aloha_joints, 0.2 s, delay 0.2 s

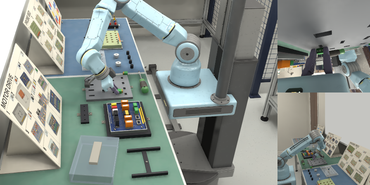R joints 20 53 57 108 -49 87 -155, 421 151 27, -57 0 -82, 0 -100 0, 20. Torso joints 420. Base. Camera 562 1447 852, -16 -83 -54, -99 16 4
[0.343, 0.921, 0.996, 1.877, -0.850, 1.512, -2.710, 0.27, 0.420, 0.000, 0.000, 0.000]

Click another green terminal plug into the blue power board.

[0.361, 0.840, 1.043, 1.876, -0.824, 1.556, -2.725, 0.00, 0.420, 0.000, 0.000, 0.000]
